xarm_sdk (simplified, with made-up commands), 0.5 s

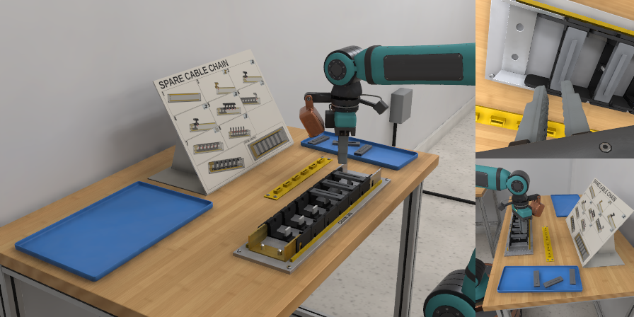R 384 53 932, 0 1 -100, -68 74 1, 16. Camera -521 1189 1504, 70 -61 -37, -67 -75 -2
arm.set_servo_cartesian([383.5, 53.0, 931.9, 179.5, 0.1, -137.4])
arm.set_gripper_position(123)

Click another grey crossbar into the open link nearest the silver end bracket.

arm.set_servo_cartesian([443.2, -69.8, 931.0, 179.9, 0.0, -103.2])
